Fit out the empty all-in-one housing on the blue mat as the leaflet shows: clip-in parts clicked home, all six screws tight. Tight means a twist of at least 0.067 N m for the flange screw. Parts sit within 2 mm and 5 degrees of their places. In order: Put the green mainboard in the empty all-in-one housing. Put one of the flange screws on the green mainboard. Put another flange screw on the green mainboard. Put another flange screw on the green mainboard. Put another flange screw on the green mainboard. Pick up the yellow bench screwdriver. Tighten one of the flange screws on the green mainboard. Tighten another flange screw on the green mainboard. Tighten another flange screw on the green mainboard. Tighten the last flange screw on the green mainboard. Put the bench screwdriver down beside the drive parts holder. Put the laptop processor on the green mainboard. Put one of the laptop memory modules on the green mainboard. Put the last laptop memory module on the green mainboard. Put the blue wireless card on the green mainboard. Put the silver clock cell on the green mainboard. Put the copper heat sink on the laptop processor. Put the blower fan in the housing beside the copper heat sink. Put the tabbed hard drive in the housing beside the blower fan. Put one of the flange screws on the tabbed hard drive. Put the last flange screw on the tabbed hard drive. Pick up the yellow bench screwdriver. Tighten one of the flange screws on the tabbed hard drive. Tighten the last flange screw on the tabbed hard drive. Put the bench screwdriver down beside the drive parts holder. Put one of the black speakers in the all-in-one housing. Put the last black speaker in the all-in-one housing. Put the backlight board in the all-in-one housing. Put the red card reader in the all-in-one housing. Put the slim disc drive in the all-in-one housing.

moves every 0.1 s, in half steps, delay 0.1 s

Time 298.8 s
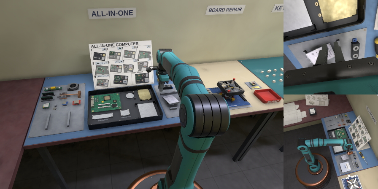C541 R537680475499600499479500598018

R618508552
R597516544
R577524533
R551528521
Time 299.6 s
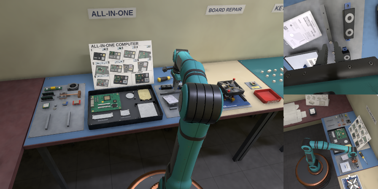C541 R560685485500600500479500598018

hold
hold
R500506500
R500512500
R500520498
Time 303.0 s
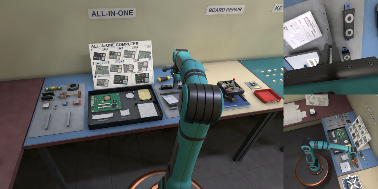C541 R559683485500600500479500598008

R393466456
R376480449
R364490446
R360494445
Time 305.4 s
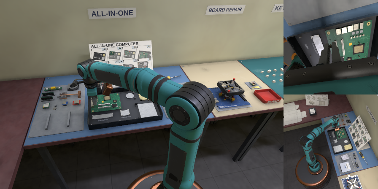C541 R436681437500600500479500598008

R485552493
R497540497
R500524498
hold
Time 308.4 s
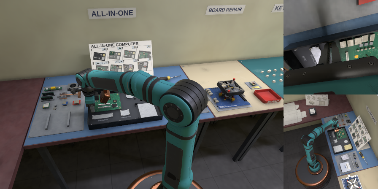C541 R433693436500600500479500598008

R502502498
hold
hold
R502498498500500500506
hold
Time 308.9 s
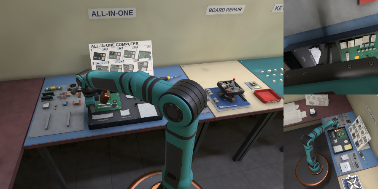C541 R433694436500600500479500598008

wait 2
R502488498
R502472498
R504452501
R510432502
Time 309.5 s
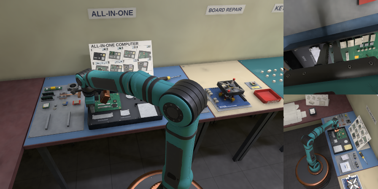C541 R433693436500600500479500598014

R529430508500500500504
R561438519
R595456533
R620472542
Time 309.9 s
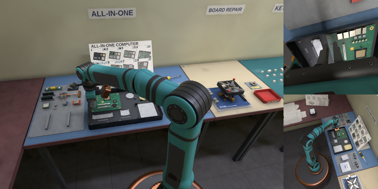C541 R437683438500600500479500598014

R635486548
R643492549
R645496550
R645498550
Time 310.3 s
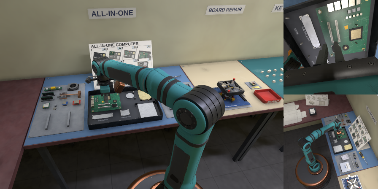C541 R456680445499600499479500598018

R644498552
R646498552
R646498552
R646498552
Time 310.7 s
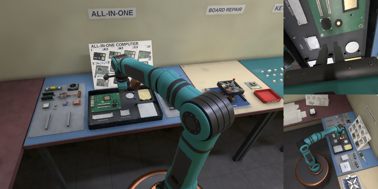C541 R478680453499600499479500598018

R647498550
R647498550
R647498550
R644498552
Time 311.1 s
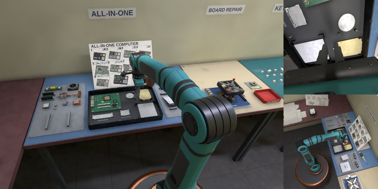C541 R501680462499600499479500598018

R644500552
R644500552
R646498552
R646498552
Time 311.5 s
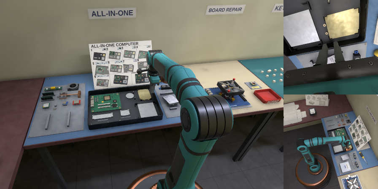C541 R523680470499600499479500598018

R646498552
R644500552
R640500551
R631506549
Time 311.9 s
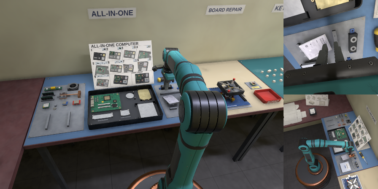C541 R546680478499600500479500598018

R614512541
R593522533
R567526523
R540528513
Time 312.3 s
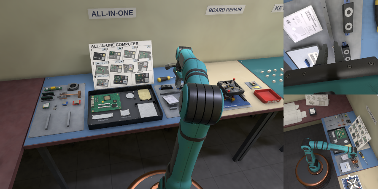C541 R565681485499600500479500598018

R519522506
R508514502
hold
hold
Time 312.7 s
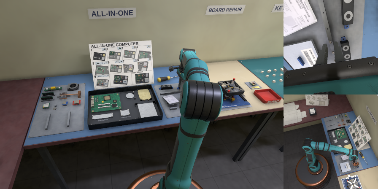C541 R570685487500600500479500598018

hold
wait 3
R497498497
hold
hold
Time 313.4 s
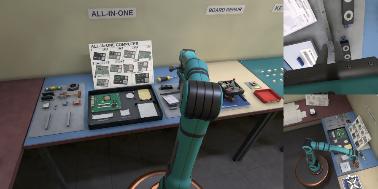C541 R570686487500600500479500598018

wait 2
R498504498
R498512498
R498518498
R500522498
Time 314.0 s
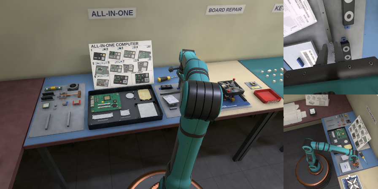C541 R570687487500600500479500598018

R500520498
R500518498
R500514498
R498510498
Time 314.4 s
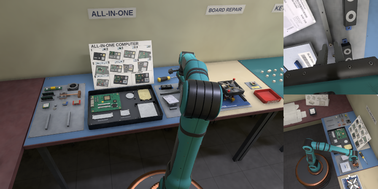C541 R570690487500600500479500598018

hold
R498502500
hold
R500498500500500500496
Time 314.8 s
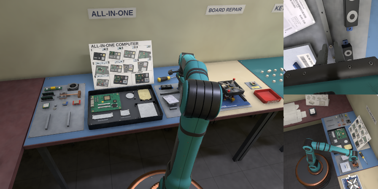C541 R570692487500600500479500598018

R500498498
R500498498500500500496
R498498498502500500496
R498498498502500500497
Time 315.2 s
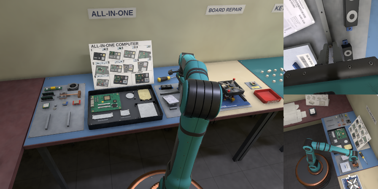C541 R570692487500600500479500598012

R498498498500500500497
hold
hold
hold
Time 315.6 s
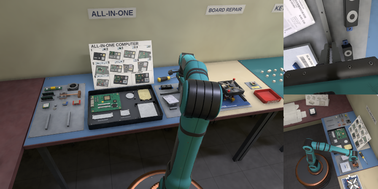C541 R570692487500600500479500598008

hold
R500480498
R498462498
R492440498
R480428496
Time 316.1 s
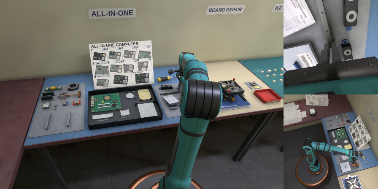C541 R570690487500600500479500598008

R448434493
R413448485
R371466480
R345482477
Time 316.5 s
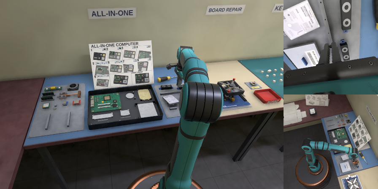C541 R563680486500600500479500598008

R329492475
R321496476
R319498475
R319498475
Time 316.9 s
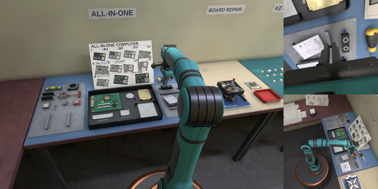C541 R539678483501600500479500598008

R320498473
R320498473
R318500473
R320500473
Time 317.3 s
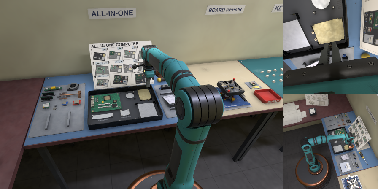C541 R510678479501600500479500598008

R319498475
R320498473
R317500475
R318498473
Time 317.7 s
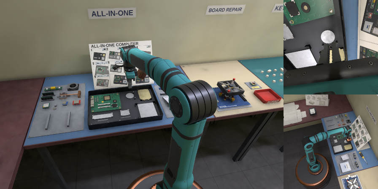C541 R482678476501600500479500598008

R320500473
R322498474
R329502475
R341506478
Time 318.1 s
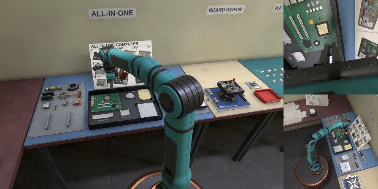C541 R454678472501600500479500598008

R365516481
R389528484
R427544488
R459556493
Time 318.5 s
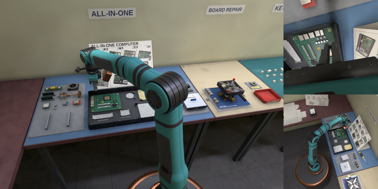C541 R431680469501600500479500598008

R484552497
R495542497
R500524498
hold
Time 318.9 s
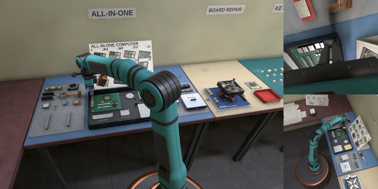C541 R426689468500600500479500598008

hold
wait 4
R502496498
R504496499
hold
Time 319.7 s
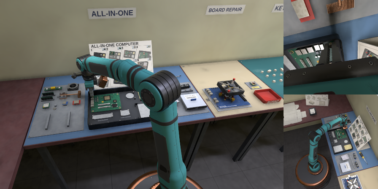C541 R426690468500600500479500598008

hold
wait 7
R502500498
R502504498
R502506498
